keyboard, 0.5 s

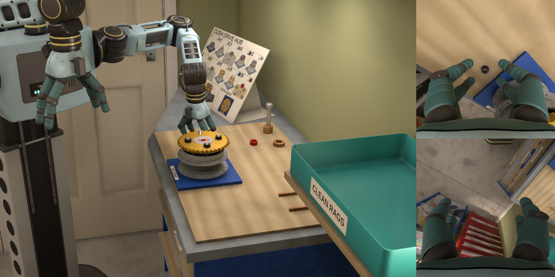R -277 414 1046, 0 100 0, 72 0 69, 112, tips 19 -66 131, 19 66 131, -19 66 131, -19 -66 131. L -33 722 1599, 4 100 6, 81 1 -58, 41, tips 19 29 131, 19 -28 131, -19 -28 131, -19 28 131. Base. Camera 785, 0 41 91, 100 0 0

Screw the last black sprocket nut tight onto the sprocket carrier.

L> d1 f7 w1
